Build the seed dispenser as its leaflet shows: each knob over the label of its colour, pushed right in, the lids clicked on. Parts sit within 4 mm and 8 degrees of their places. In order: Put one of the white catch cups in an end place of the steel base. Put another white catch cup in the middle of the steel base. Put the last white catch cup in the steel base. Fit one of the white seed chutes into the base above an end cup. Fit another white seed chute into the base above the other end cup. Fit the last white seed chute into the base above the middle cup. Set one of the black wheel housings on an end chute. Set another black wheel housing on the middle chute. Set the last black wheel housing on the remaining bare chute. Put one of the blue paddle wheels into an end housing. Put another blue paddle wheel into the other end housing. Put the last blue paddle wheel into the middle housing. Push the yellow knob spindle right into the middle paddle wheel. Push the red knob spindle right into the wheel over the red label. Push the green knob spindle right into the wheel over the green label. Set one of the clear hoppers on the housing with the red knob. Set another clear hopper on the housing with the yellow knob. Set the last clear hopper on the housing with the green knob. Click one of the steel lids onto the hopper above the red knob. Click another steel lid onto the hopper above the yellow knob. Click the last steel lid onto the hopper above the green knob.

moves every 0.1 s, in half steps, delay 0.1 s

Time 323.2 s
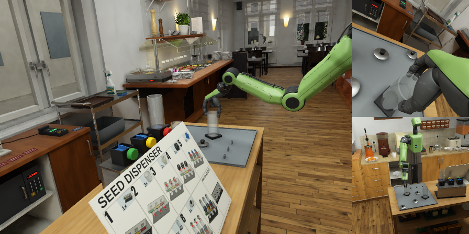C518 R540600553500600500429500571053t515511625i524579626m506580625r490540565e621575507

R500496500t502530494i499487498m500486497r500500497
R500484500t502530493i499484497m500484496r500500497
R500468500t502530494
R498444499r500500497
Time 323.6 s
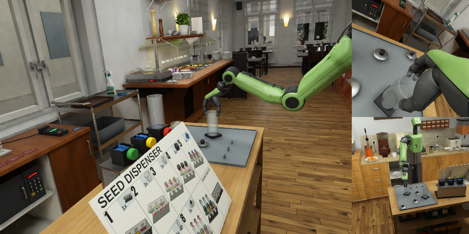C518 R540598553500600500429500571051t515513624i525579625m506579625r490540562e621575507

R500420500r500501497
R504396500500502500500
R511382501500506500500r500501497
R521376497499508502500
